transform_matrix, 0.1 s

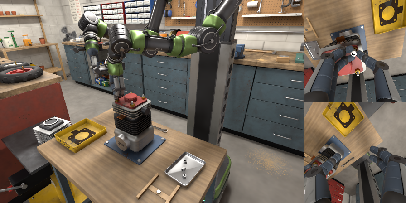R 534 -334 310, 0 0 -100, -59 -81 0, 70, tips 0 -45 145, 12 43 147, -12 43 146. L 584 -146 256, 6 -1 -100, -32 -95 -1, 3, tips 0 11 145, 12 -13 147, -12 -6 146. Base. Camera 1027 395 549, -70 -56 -44, -61 79 -4
right matrix: 0.806 -0.592 0.002 0.534 -0.592 -0.806 0.000 -0.334 0.002 -0.002 -1.000 0.310; gripper: 0.070; thumb: 0.000 -0.045 0.145; index: 0.012 0.043 0.147; middle: -0.012 0.043 0.146
left matrix: 0.944 -0.323 0.061 0.584 -0.323 -0.946 -0.007 -0.146 0.060 -0.013 -0.998 0.256; gripper: 0.003; thumb: 0.000 0.011 0.145; index: 0.012 -0.013 0.147; middle: -0.012 -0.006 0.146
base: 0.000 0.000 0.000

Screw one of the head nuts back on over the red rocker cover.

right matrix: 0.806 -0.592 0.002 0.535 -0.592 -0.806 0.001 -0.335 0.001 -0.002 -1.000 0.310
left matrix: 0.551 -0.833 0.049 0.584 -0.830 -0.554 -0.068 -0.145 0.084 -0.004 -0.996 0.258; gripper: 0.000; thumb: 0.000 -0.003 0.139; index: 0.012 -0.001 0.143; middle: -0.012 0.000 0.143
